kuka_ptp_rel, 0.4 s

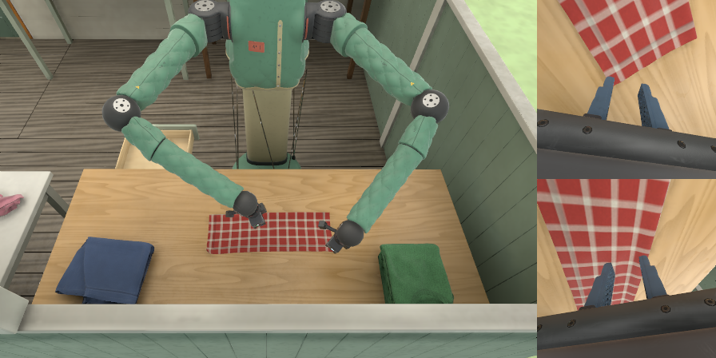R joints 88 29 -115 94 107 -58 127, 735 -25 913, -24 24 -94, -93 -35 14, 35. L joints 87 38 -115 80 108 -74 -94, 823 262 892, -31 -7 -95, -73 66 18, 34. Torso joints 814. Base. Camera 1388 1 2116, -57 0 -82, 0 100 1

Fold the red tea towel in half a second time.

R: PTP_REL {A1 1.81, A2 -5.83, A3 -1.84, A4 3.05, A5 -7.95, A6 1.79, A7 -2.10}
L: PTP_REL {A1 0.45, A2 1.98, A3 0.13, A4 4.19, A5 -4.82, A6 4.41, A7 -7.06}
SET_torso({t1 -2.1})
